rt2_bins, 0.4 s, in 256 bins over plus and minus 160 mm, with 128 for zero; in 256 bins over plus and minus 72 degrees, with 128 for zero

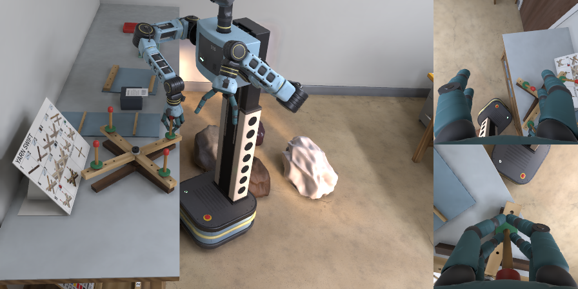R 345 75 116, -1 -4 -100, -49 87 -3, 0, tips 19 -6 130, 19 7 130, -19 14 131, -19 -10 131. L 401 471 436, 42 24 -88, 73 -67 16, 112, tips 19 66 131, 19 -66 131, -19 -66 131, -19 66 131. Base. Camera 1086 1384 1196, -48 -63 -61, -83 56 7

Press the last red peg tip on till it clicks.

0 127 128 124 128 128 128 255 128 128 128 128 128 128 128 128 128 128 128 128 128 128 128 128 128 128 0 128 128 128 128 128 128 128 128 128 128 128 128 128 128 128
